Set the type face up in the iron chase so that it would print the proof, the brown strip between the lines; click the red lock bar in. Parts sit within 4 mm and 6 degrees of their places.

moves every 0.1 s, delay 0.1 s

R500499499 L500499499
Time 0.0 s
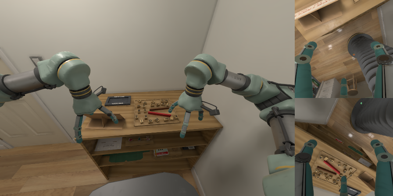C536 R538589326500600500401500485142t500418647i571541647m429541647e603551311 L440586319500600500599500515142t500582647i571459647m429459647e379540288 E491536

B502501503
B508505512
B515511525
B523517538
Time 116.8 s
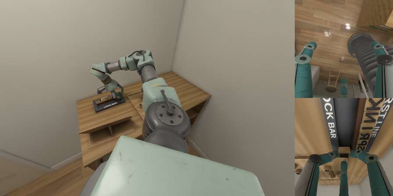C543 R442627392529594518498482598028t500476647i521513647m485509645e493553371 L388584217500600500528500596142t500582647i571459647m429459647e391538148 E426543

hold
hold
R500507499501501500500
R500515499502502500500
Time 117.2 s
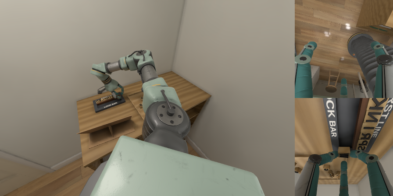C543 R443628392530594518497482598028t500476647i521513647m485509645e493553371 L388584217500600500528500596142t500582647i571459647m429459647e391538148 E426543

R501518498503502501500
R503515498504502502500
R504509498504501502500
R505505498
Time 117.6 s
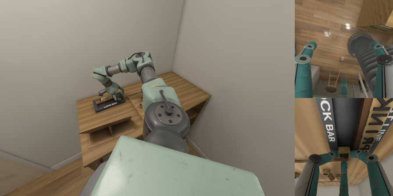C543 R443633392529593520499479598028t500476647i521513647m485509645e493556371 L388584217500600500528500596142t500582647i571459647m429459647e391538148 E426543

hold
R502500498
hold
hold
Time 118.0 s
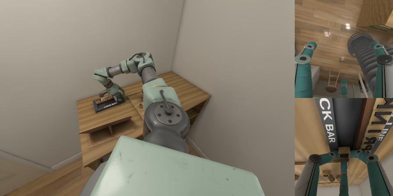C543 R444634392529593521499478598027t500477646i522513647m485509645e493556371 L388584217500600500528500596142t500582647i571459647m429459647e391538148 E426543

R501499499t500503499i497495499
R501498499t500501500i499498500
Rt500499500i501500500m499500500
R501497499t500497500i501501499m498501500
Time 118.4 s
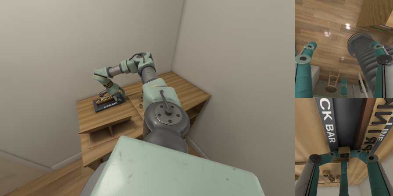C543 R444634392529593521499478598028t500477647i523514648m485509645e494556371 L388584217500600500528500596142t500582647i571459647m429459647e391538148 E426543

R501496498t500496500i502501499m496502500
R501495498t500496500i503501499
R501491498i502501500m496502500
R501487499i500500501m496503501
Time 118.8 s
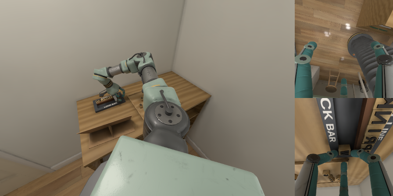C543 R444633392529593521499478598036t500473647i525515646m481511645e494555371 L388584217500600500528500596142t500582647i571459647m429459647e391538148 E426543

R502482499500502501500i499499500m496503501
R505480501500505502500t500499500m496502502
R513482503500514505500
R522486507500523508500m498501501
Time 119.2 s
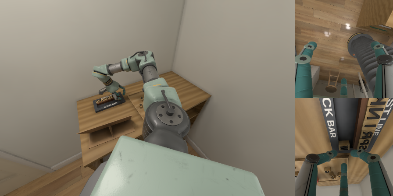C543 R445628392528594520504478597039t500472646i524514647m477514646e497554372 L388584217500600500528500596142t500582647i571459647m429459647e391538148 E426543

R533489511500536511500
R542491515499546513500
R550492518498554513500
R554494519496559512500
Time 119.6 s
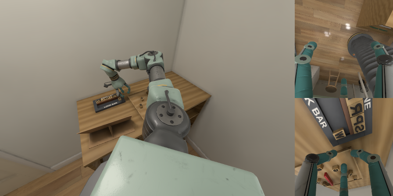C543 R456625396522597508548482586040t500472646i524514647m476514647e510555372 L388584217500600500528500596142t500582647i571459647m429459647e391538148 E426543

R556495520495562510500
R556495520493563507500
R556496520492564504500
R556496520490564501500e529506494
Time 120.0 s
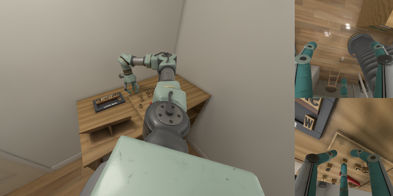C543 R473624402512599490593493537040t500472646i524514647m476514647e525557370 L388584217500600500528500596142t500582647i571459647m429459647e391538148 E426543

R556498520489563498500e520505495
R554499519488560496500e512505497
R548499517488553494500e504503499
R541500514489545494500
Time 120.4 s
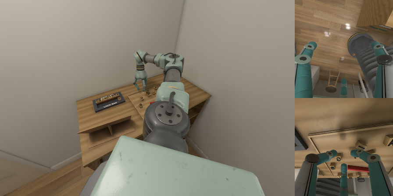C543 R489623408502596472596491473040t500472646i524514647m476514647e531557369 L388583217500600500528500596142t500582647i571459647m429459647e391538148 E426543

R530501510492533494500
R520503506494522496500
R511506502497512497500
R506508500
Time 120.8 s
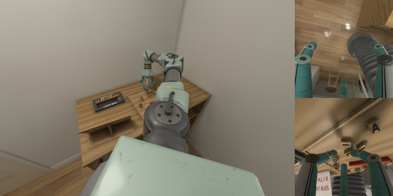C543 R497625411497593465583483447040t500472646i524514647m476514647e530558369 L388583217500600500528500596142t500582647i571459647m429459647e391537148 E426543

R503509499
R501508499
R501506499
R501504499
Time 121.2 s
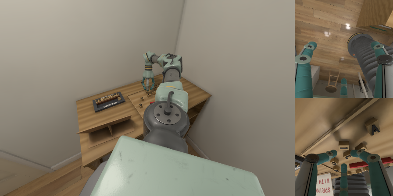C543 R497628411497593464582482445040t500472646i524514647m476514647e529558369 L388583217500600500528500596142t500582647i571459647m429459647e391537148 E426543

hold
hold
R501499498
hold
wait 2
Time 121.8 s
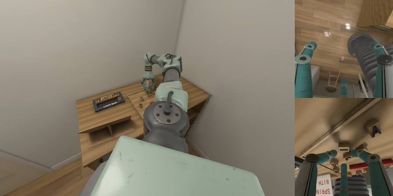C543 R497629411497593465582482446040t500472646i524514647m476514647e529558369 L388583217500600500528500596142t500582647i571459647m429459647e391537148 E426543

R500504498
R501510497500499501500
R501512497
R501510498
R500506498
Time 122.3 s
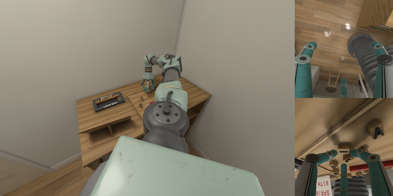C543 R498632410497593464582482446040t500472646i524514647m476514647e529558369 L388583217500600500528500596142t500582647i571459647m429459647e391537148 E426543

R500502499500500500500
R500500498
Rt500504500i496498500m504498500
Rt500505500m505497500
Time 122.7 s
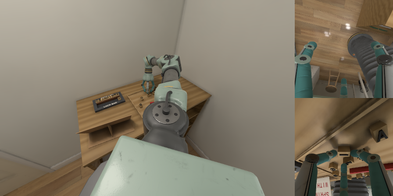C543 R497633410497593464582482446040t500472646i524514647m476514647e528559369 L388583217500600500528500596142t500582647i571459647m429459647e391537148 E426543

Rt500505500i496498500
Rt500501500i499499500m501499500
Rt500502499i497497498m502498498
hold
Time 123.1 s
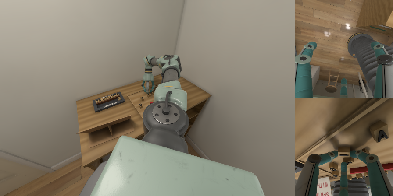C543 R497633410497593464582482446033t500475647i522513647m480512647e528559369 L388583217500600500528500596142t500582647i571459647m429459647e391537148 E426543

R501497499t500504499i496496499m503498499
R501491499
R501484499
R500477498
